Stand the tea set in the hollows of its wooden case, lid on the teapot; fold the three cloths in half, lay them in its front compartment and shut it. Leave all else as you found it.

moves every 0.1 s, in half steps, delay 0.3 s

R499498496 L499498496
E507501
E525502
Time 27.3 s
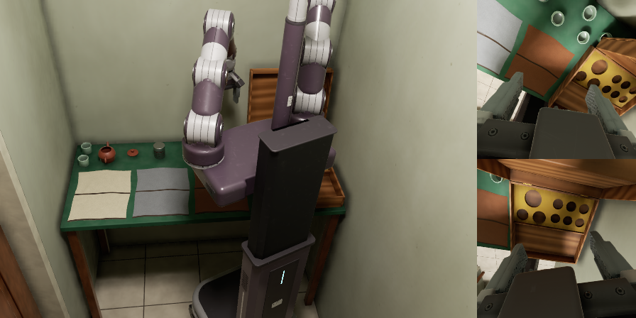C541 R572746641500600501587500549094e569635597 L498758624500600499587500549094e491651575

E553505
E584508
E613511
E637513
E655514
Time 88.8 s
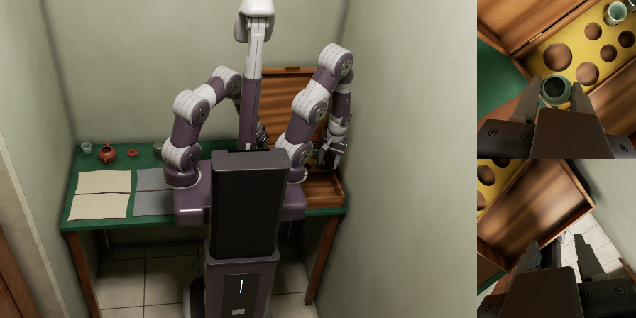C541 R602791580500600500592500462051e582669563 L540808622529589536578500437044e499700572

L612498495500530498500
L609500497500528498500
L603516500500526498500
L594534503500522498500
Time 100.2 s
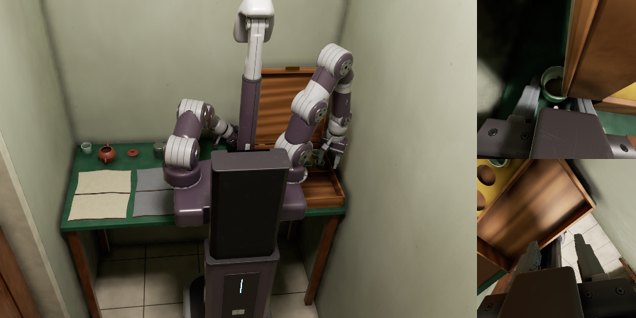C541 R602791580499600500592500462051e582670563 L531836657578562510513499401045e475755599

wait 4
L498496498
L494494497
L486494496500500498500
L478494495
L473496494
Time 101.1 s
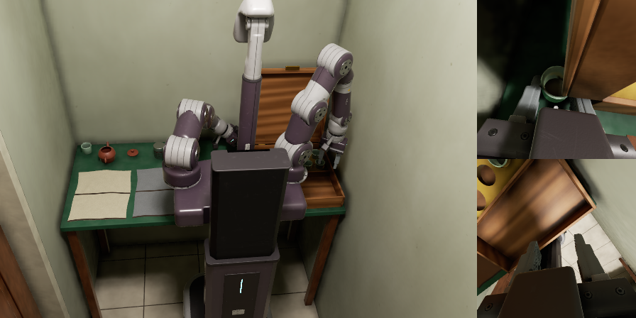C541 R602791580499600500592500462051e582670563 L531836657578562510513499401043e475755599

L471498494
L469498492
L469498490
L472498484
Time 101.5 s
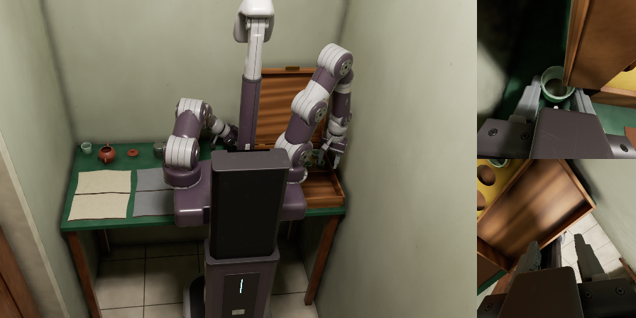C541 R602791580499600500592500462051e582670563 L528836656578561510513499401043e473754599

L477498479
L483496477
L487498478
L490498482
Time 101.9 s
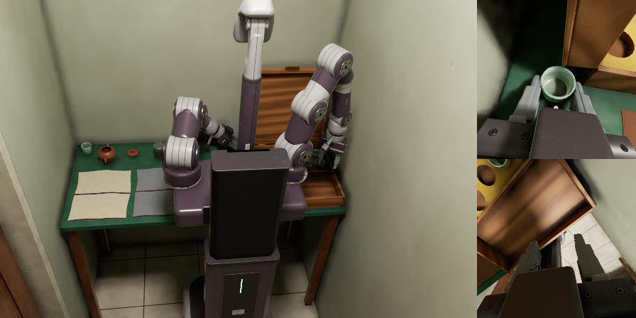C541 R602791580499600500592500462051e582670563 L521836654578561510513499401043e470753598

L493498489
L497500494
L499504496
hold
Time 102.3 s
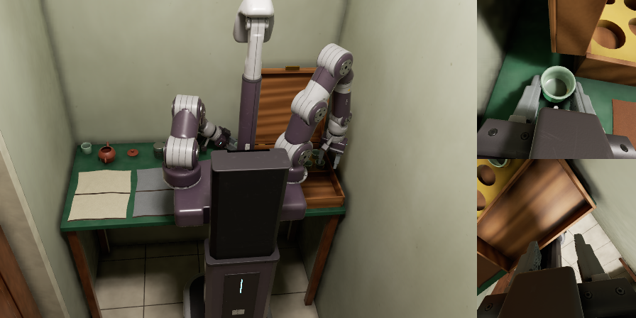C541 R602791580499600500592500462051e582670563 L518836651578561510513499401043e468750597

hold
hold
L500498498500500500514
hold
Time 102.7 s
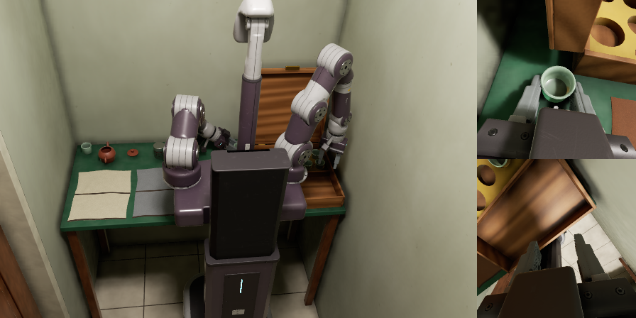C541 R602791580499600500592500462051e582670563 L517836650578561510513499401043e468751597

hold
hold
L498498500500500502500
L498496500499500504500
L498496498499496508500
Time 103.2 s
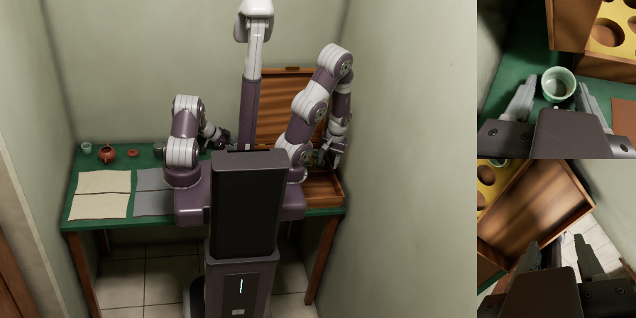C541 R602791580499600500592500462051e582670563 L518836650578561510513499401057e468750597

L498496498496494512500
L500494498496492516500
L500492500495490520500
L500492500495488522500
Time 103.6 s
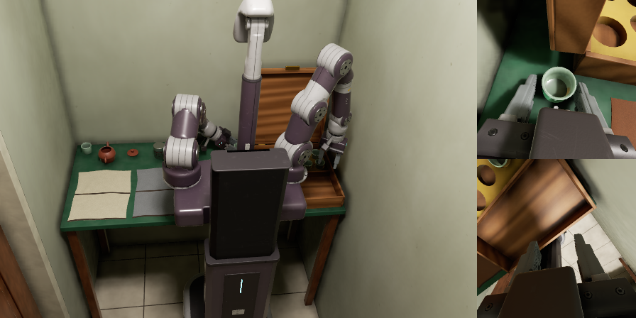C541 R602791580499600500592500462051e582670563 L518836650576565511515499401057e469749597

L500492498495488523500
L500492498495490523500
L498492500495490523500
L498492500495490522500
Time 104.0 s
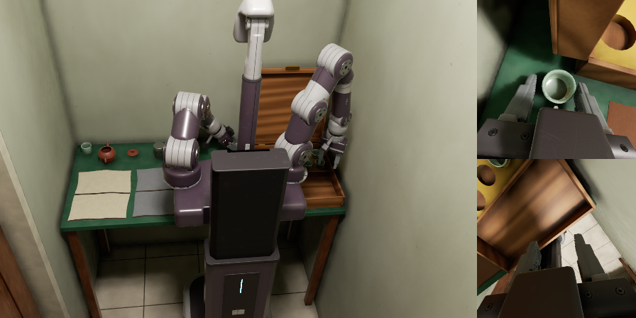C541 R602791580499600500592500462051e582670563 L518835650567574513522498402057e472742596

L500492498495490520500
L498494498496492516500
L498494498499496510500
L498496500499498504500
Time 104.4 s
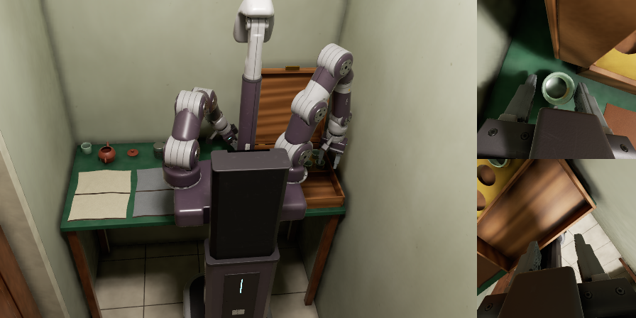C541 R602791580499600500592500462051e582670563 L518834650551585515530499405057e477735595

hold
hold
hold
L498498498500500500497
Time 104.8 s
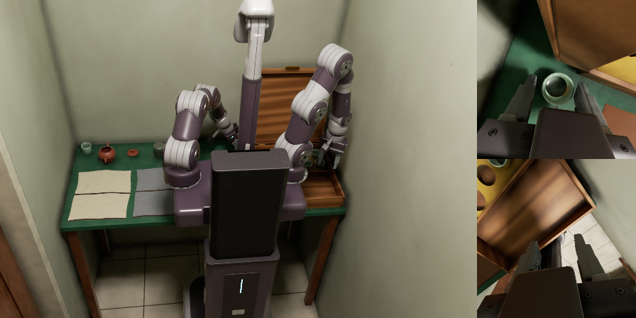C541 R602791580499600500592500462051e582670563 L518833650545588515533499406057e480731596

hold
L498498498500500500497
hold
L500498498500500500497
hold
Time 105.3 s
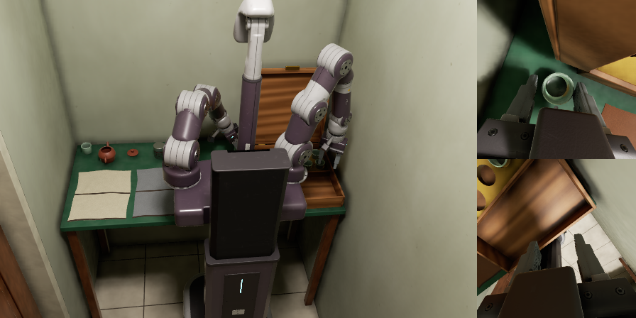C541 R602791580499600500592500462051e582670563 L518833650545588515533499406054e480731596

L498498498500500500497
hold
L498498498502500500497
hold
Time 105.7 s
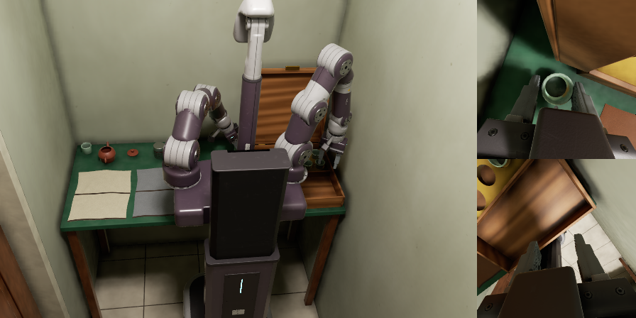C541 R602791580499600500592500462051e582670563 L518834650544588515533499406045e480731596

L500498498500500500497
hold
hold
hold
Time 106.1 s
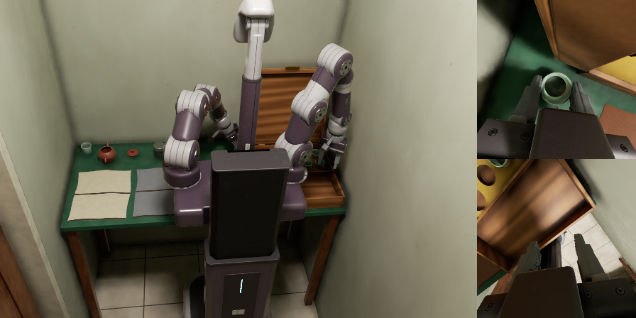C541 R602791580499600500592500462051e582670563 L518834650544588515533499406043e480731596

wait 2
L497490494
L495478489
L497460479
L496446471
L495432463
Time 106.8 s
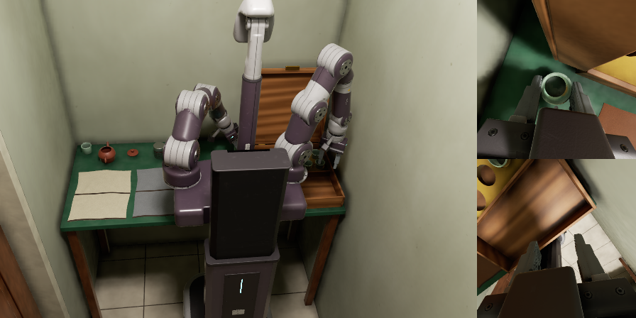C541 R602791580499600500592500462051e582670563 L518832650544588515533499406043e480731596

L498424457
L515426454500496500500
L535438452500492500500
L556460457500488500500
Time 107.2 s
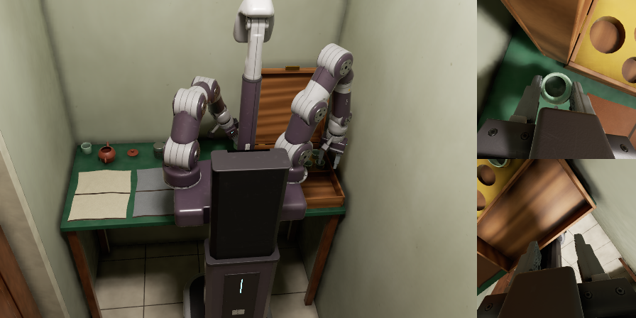C541 R602791580499600500592500462051e582670563 L517821644544588515534500406043e479720591

L572478462500484500500
L581490469500482500500
L584492477500482498500
L587494486500486498500
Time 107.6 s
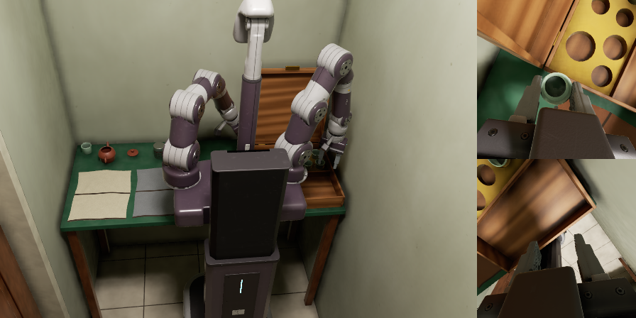C541 R602791580499600500592500462051e582670563 L526810635543588519540500408043e482708581

L588494494500490498500
L588496504500492498500
L587496510498492498500
L589498514498492498500
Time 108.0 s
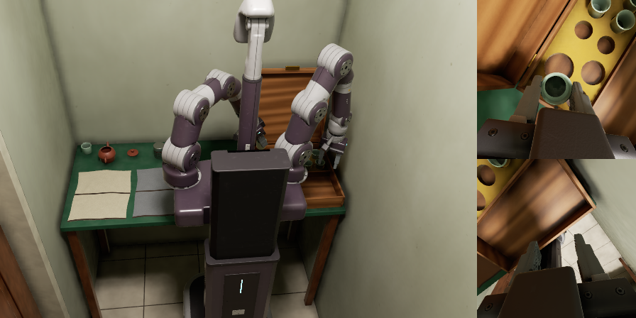C541 R602791580500600500592500462051e582670563 L541809631540589524550500413043e493706578

L587504516500494498500
L580522517500494498500
L570538518
L550552515500498498500
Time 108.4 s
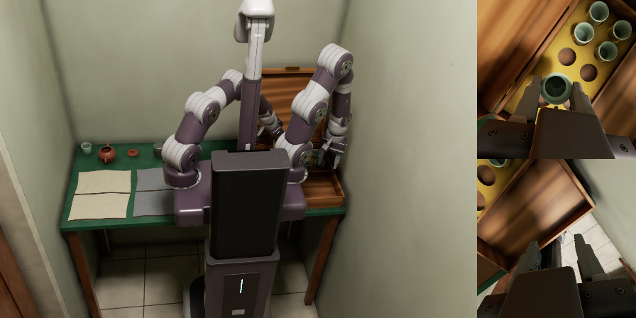C541 R602791580500600500592500462051e581670563 L562809633539589525556499417043e506707581

L533554513
L517542508
L507526505
L502510502
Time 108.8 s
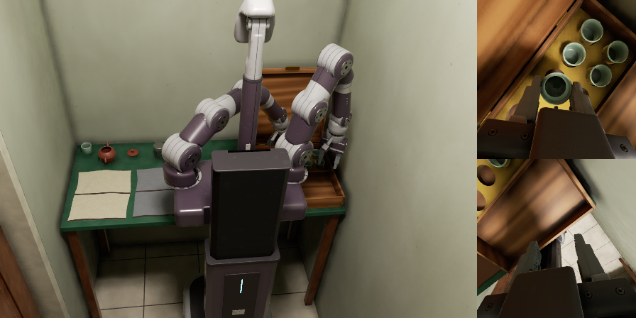C541 R602791580500600500592500462051e581670563 L575818636538589526558499419043e516718584

hold
L498498500
hold
hold
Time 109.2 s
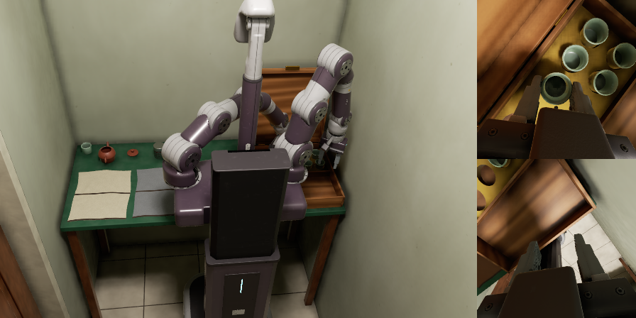C541 R602791580499600500592500462051e581670563 L577824637538589526558499419043e518726585

L496502497
L496506497
L494510497
L494510497
L496510497
L498510498
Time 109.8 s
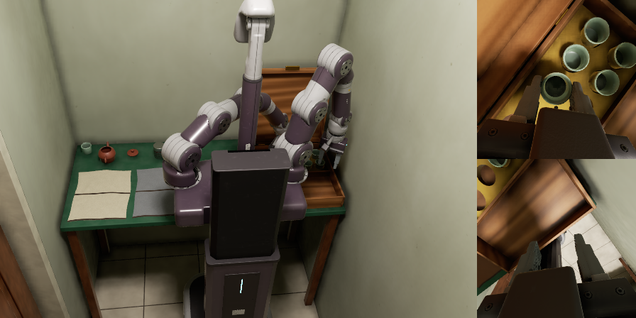C541 R602791580499600500592500462051e581670563 L577824637539588526558499419043e518726585

L498510498
L498508498
L498508498
L498508498
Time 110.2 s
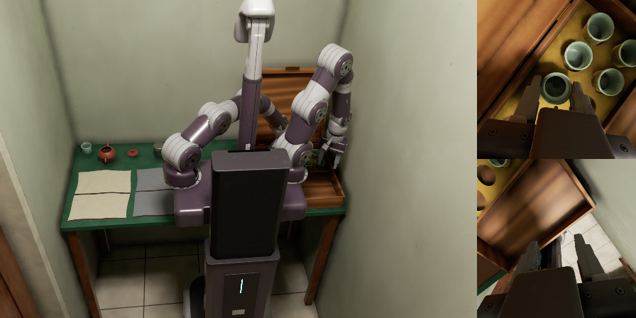C541 R602791580499600500592500462051e581670563 L577827637538589526558499419043e518728586

L498510498
L498510498
L498508498
L498508498
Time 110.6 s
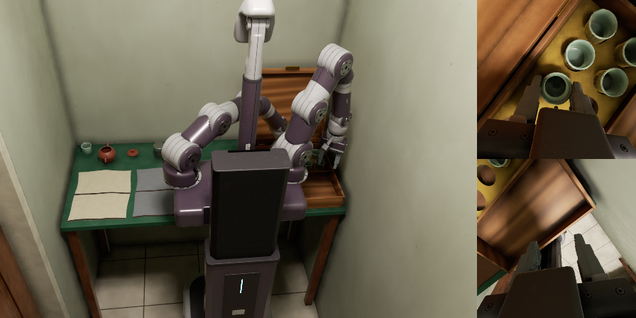C541 R602791580499600500592500462051e581670563 L577829637538588526558499419043e518730586

hold
hold
L498498498
hold
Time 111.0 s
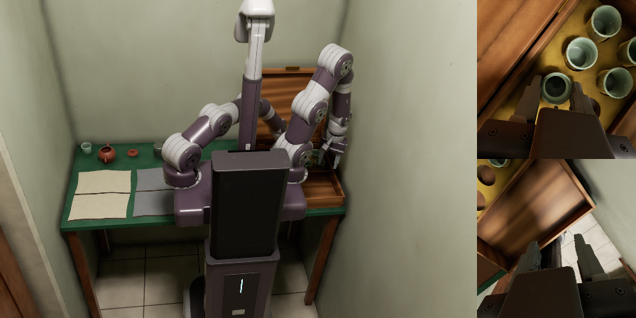C541 R602791580499600500592500462051e581670563 L577832637539588526558499419043e518732586

hold
hold
hold
hold
L496498497500500500509
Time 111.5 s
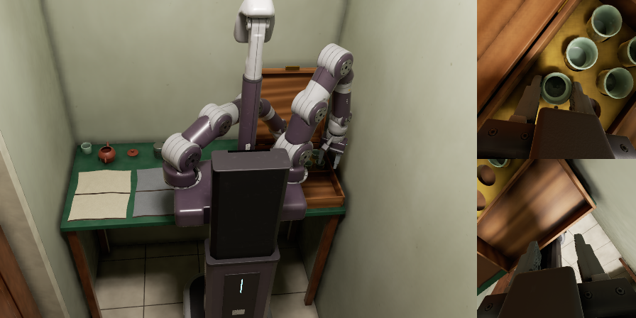C541 R602791580499600500592500462051e581670563 L577832637539588526558499419043e518732586

hold
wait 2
L498492498
L498482498
L498464498
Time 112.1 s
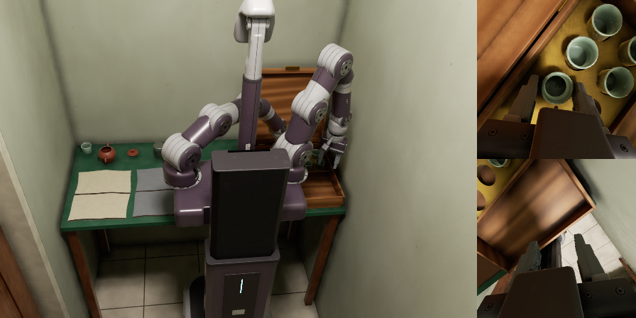C541 R602791580499600500592500462051e581670563 L577832637538589526558499419052e518732586

L496442497
L478432495500496500500
L447436491500488500500
L419452485500480500500
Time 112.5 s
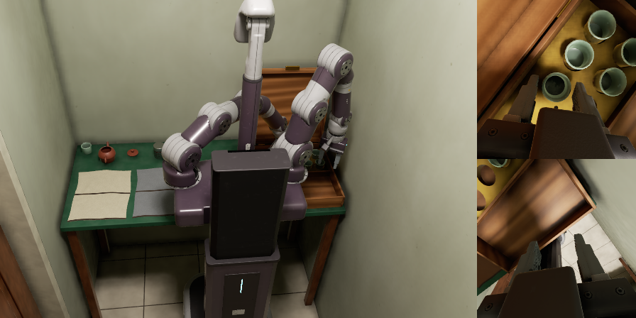C541 R602791580499600500592500462051e581670563 L577827637538588526558499419052e518729586

L400474482500476500500
L391488483500474502500
L387494482500472502500
L385494482500472502503
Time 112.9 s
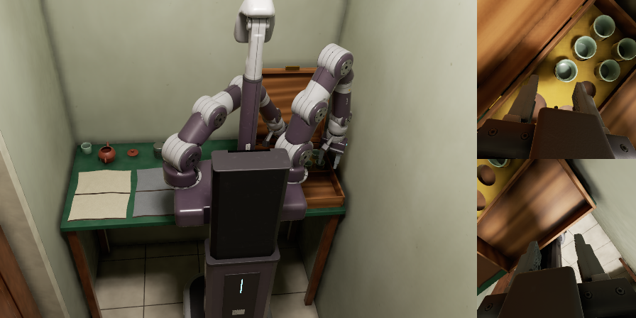C541 R602791580499600500592501462051e581670563 L565815635536588530566499425052e513714583

L383494482500472502500
L386494480500474500500
L386496480500474500500
L386496480500472502500
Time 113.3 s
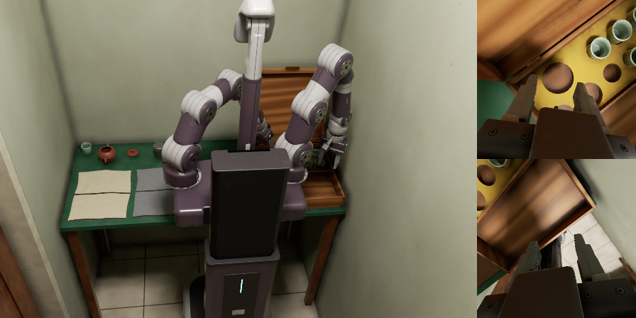C541 R602791580499600500592501462051e582670563 L546813633530588536578499437055e502706579

Re502500500 L385494482500472502500e447482474
L387494482500472502500
L387494482500472502500
L386496480500472502500
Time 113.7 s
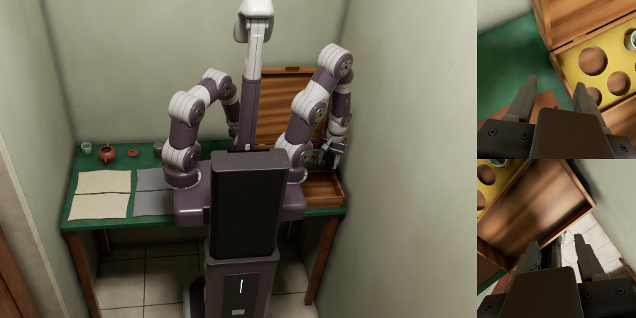C541 R602791580499600500592501462051e582670563 L521812629522588542589499455055e490702573

L385496482500472502500
L387496486500472502500
L387496488500472502500
L386498490500472500500
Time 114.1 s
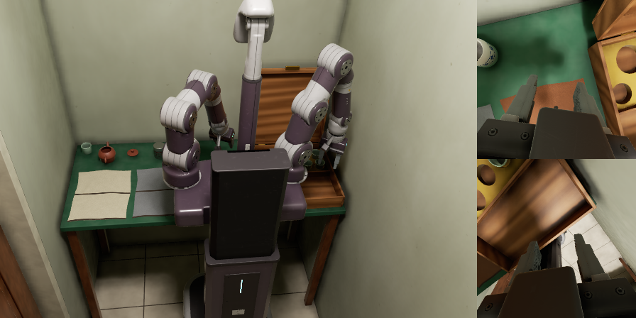C541 R602791580499600500592501462051e582670563 L498810626513588545596500473055e478700566

L386500492500472500500e460502484
L386500494502472502500e463496503
Re502498502 L383500498502472502500e463488521
Re498500500 L383502500500470500500e459484535
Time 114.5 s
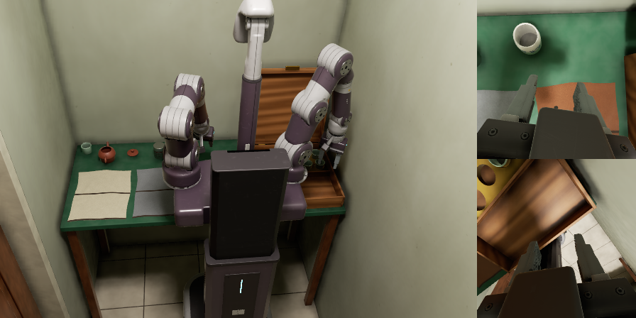C541 R602791580499600500592501462051e582670563 L475809624505588546600499492055e469700560

Re496500497 L383504502500470500500e451484544
Re496500499 L380502504500472502503e448492537
L380502505500472502500
L382502506500470502500
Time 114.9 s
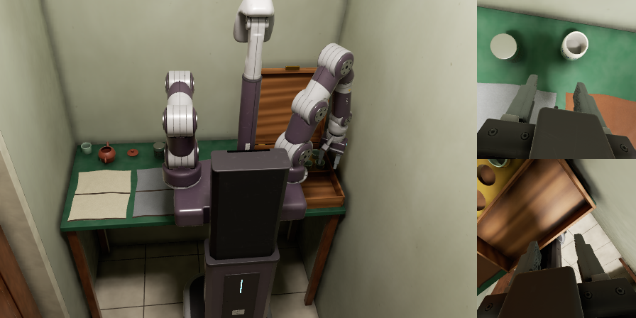C541 R602791580499600500592501462051e582669563 L453809624495588547599499512055e461698562

L384500506502470502500
L384500506502470502500
L382502504500472502500
L382500506500472502500
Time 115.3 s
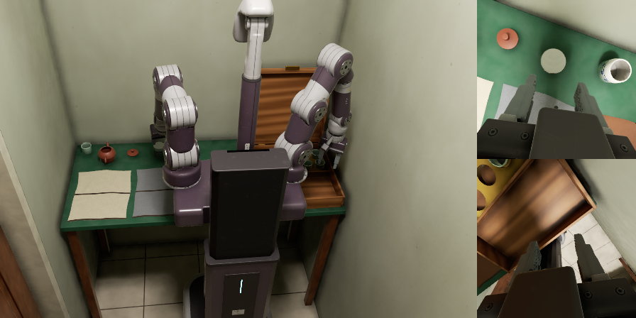C541 R602791580499600500592501462051e582669563 L430810626486588545595500531058e451698569

L382500506502470500500
L384500504502470500500
L383500502500472502500
L383500502500472502500
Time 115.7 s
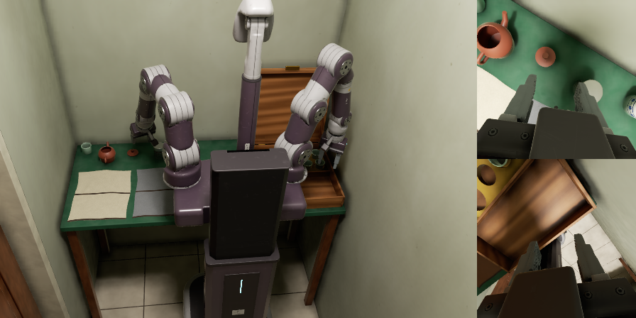C541 R602791580499600500592501462051e582669563 L407811628477588541587500549058e441701572

L383498502502470502500
L385500502502470502500
L386500504500472502500
L388504505500472502500
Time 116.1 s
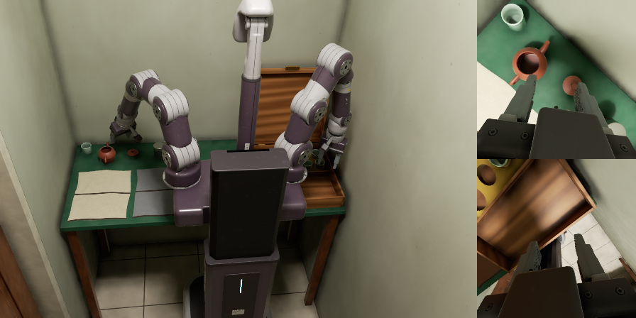C541 R602791580499600500592501462051e582669563 L384812630469588536575500566058e431707573

L390508507502472502500
L402522511502476502500
L425538516502486502500
L451544517
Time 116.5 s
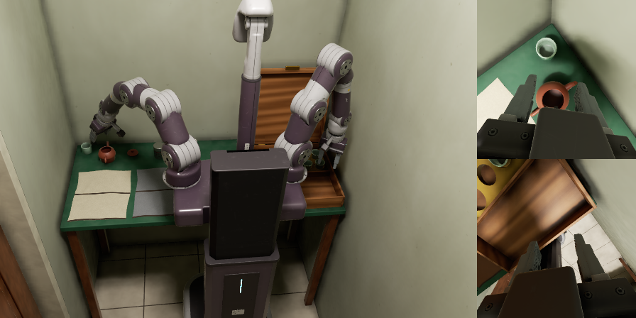C541 R602791580499600500592500462051e582669563 L361813632462588529561500580058e422716575

L472536512
L485520506
L494506501
hold
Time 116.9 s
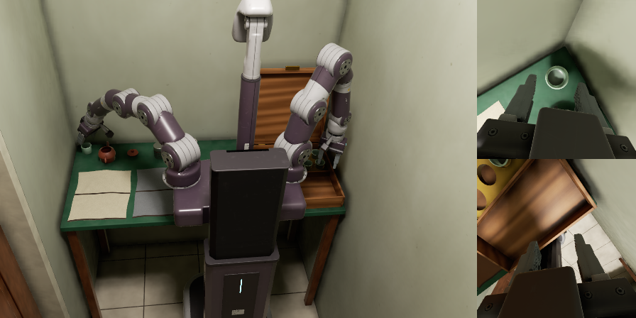C541 R602791580500600500592500462051e582669563 L348819635460588526554500584058e413730579

L502500498500500500500
hold
hold
hold
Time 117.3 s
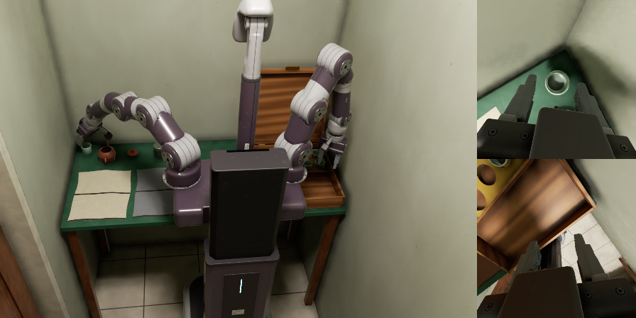C541 R602791580500600500592500462051e582669563 L346822636459588526554500584058e412734580

L500496498
hold
L502496498
hold
hold
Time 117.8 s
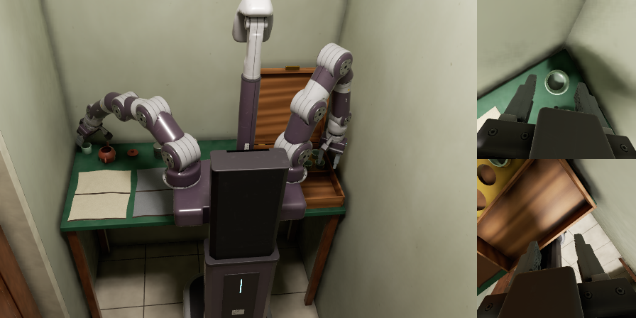C541 R602791580500600500592500462051e582669563 L346823636460588526554500584058e412734580

hold
L500504500
L500510500
L498522502
L495530503
L497538504
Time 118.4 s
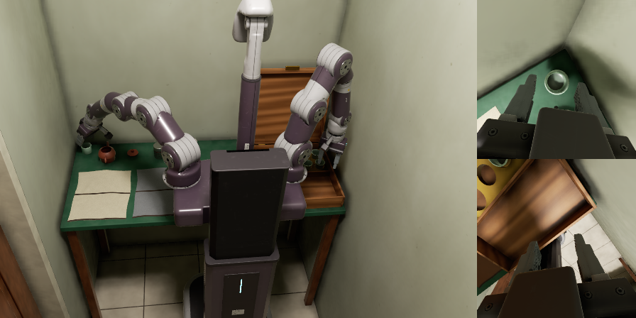C541 R602791580500600500592500462051e582669563 L347823636460588526554500584058e412735580

L497536506
L497528504
L498514502
L500504498
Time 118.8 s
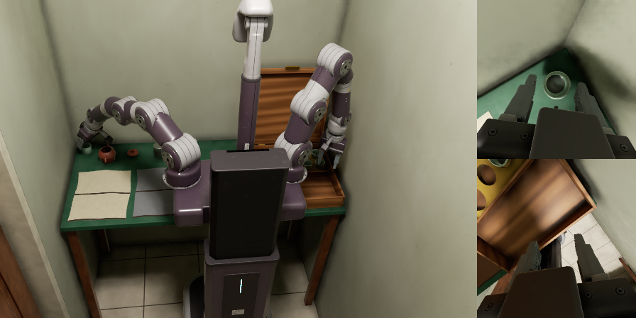C541 R602791580500600500592500462051e582669563 L346829637460588526554500584058e411741581

hold
hold
hold
L500498500500498500497
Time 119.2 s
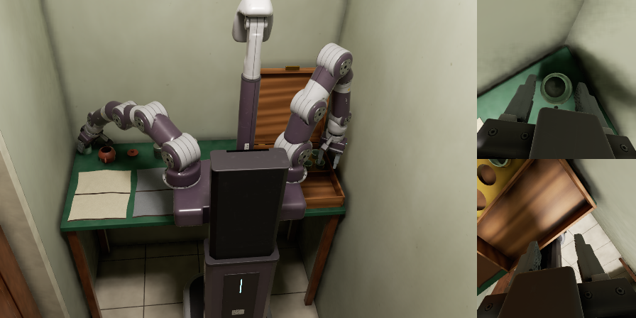C541 R602791580500600500592500462051e582669563 L345834638460588526554500584058e411746582

hold
L502498498500500500497
L502498498
L502498498500500500497
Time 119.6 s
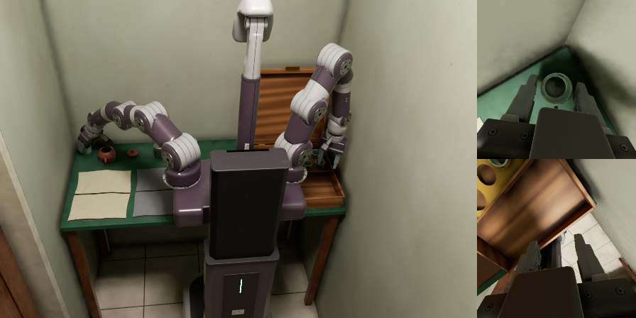C541 R602791580500600500592500462051e582669563 L345834638459588526553500585055e411746582

hold
L500498498502500500497
hold
L500496498500500500497
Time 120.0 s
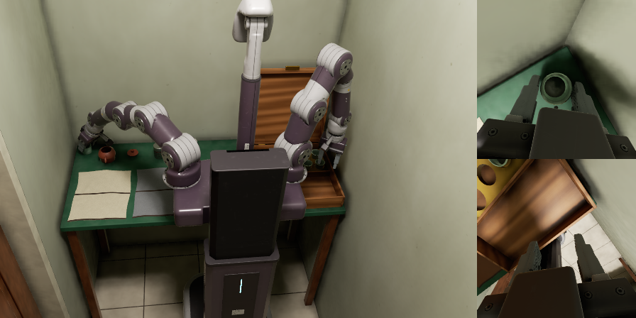C541 R602791580500600500592500462051e582669563 L345834638460588526553500585049e411746582

hold
L502496500500500500497
L502498498
hold
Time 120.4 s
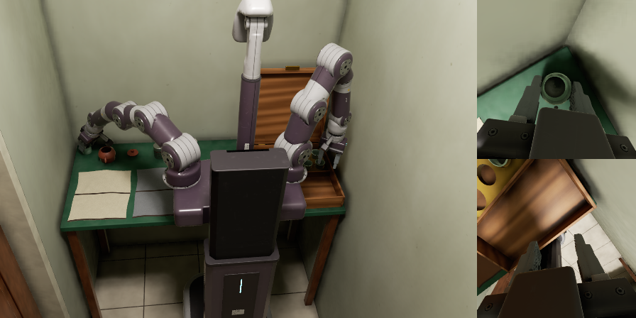C541 R602791580500600500592500462051e582669563 L345834638460588526553500585043e411746582

L500498498500500500497
hold
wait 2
L505486497
L507474493
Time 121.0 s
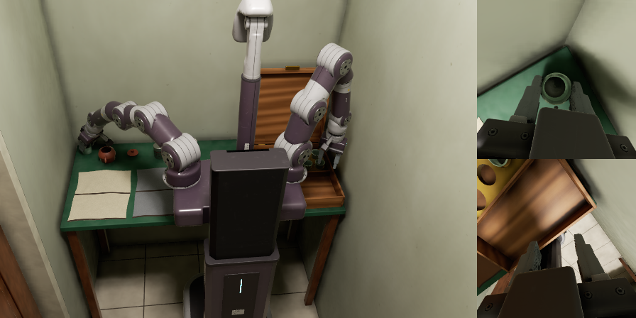C541 R602791580500600500592500462051e582669563 L345834638460588526553499585042e411746582

L512450488
L517432482
L525412479
L536410477500502500500
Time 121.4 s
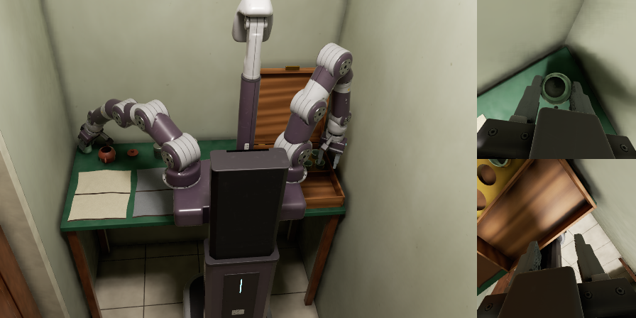C541 R602791580500600500592500462051e582669563 L346831637460588526553500585042e411743581

L561428480500512500500
L585454486498522500500
L600478490498528500500
L608490493500528500500
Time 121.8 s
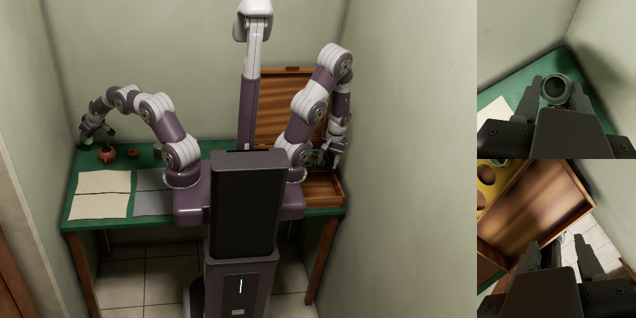C541 R602791580500600500592500462051e582669563 L352813633459587527554499584042e415726578

L612496493500530498500e549462483
Re499502496 L612498491498530498500e546462486
L610498491498530500500e546466488
Re500500500 L610498493498530500500e554480477
